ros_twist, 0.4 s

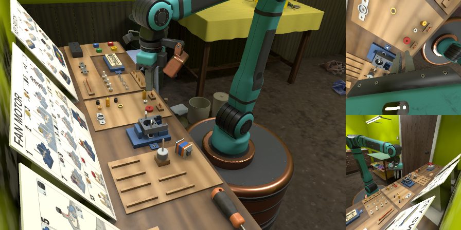R 541 35 107, 0 1 -100, -80 -60 0, 10. Camera 964 728 565, -49 -66 -57, -82 56 7

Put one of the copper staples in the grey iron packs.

twist: {linear: {x: -0.102, y: -0.155, z: -0.048}, angular: {x: -0.02, y: 0.00, z: -1.27}}
gripper: {position: 0.010}
